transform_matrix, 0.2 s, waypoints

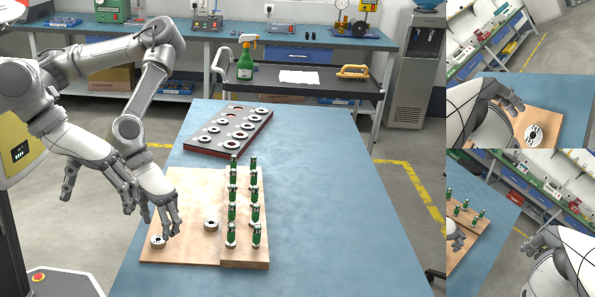R 494 -355 261, 0 0 -100, 100 0 0, 104, tips 9 -10 133, 25 112 135, 7 113 135, -11 113 131. L 540 -173 64, 4 -2 -100, -85 53 -4, 63, tips 12 -11 134, 26 -90 136, 7 -91 136, -11 -44 71. Base. Camera 795 -953 694, -12 88 -46, 99 15 3
right matrix: 0.000 1.000 -0.002 0.494 1.000 0.000 0.002 -0.355 0.002 -0.002 -1.000 0.261; gripper: 0.104; thumb: 0.009 -0.010 0.133; index: 0.025 0.112 0.135; middle: 0.007 0.113 0.135; ring: -0.011 0.113 0.131
left matrix: -0.530 -0.847 0.036 0.540 -0.848 0.530 -0.018 -0.173 -0.004 -0.040 -0.999 0.064; gripper: 0.063; thumb: 0.012 -0.011 0.134; index: 0.026 -0.090 0.136; middle: 0.007 -0.091 0.136; ring: -0.011 -0.044 0.071
base: 0.000 0.000 0.000

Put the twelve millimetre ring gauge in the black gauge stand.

right matrix: 0.000 1.000 -0.001 0.495 1.000 0.000 0.001 -0.355 0.001 -0.001 -1.000 0.261
left matrix: -0.530 -0.847 0.036 0.540 -0.848 0.530 -0.017 -0.175 -0.005 -0.039 -0.999 0.035; gripper: 0.041; thumb: 0.014 -0.023 0.134; index: 0.026 -0.078 0.136; middle: 0.007 -0.078 0.135; ring: -0.011 -0.043 0.071
